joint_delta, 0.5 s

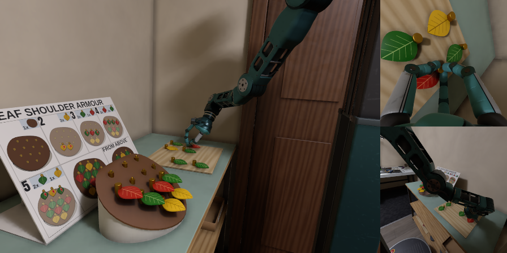R joints 40 30 47 32 -94 -2, 526 -215 34, 61 8 -79, 50 -81 30, 8, tips 0 -16 152, 5 3 151, -13 7 152. Torso joints 755. Base. Camera 99 794 356, 38 -90 -22, -92 -40 5

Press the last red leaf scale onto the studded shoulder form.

R500486552502468521492t500513493i487493491m516490490 B500500500
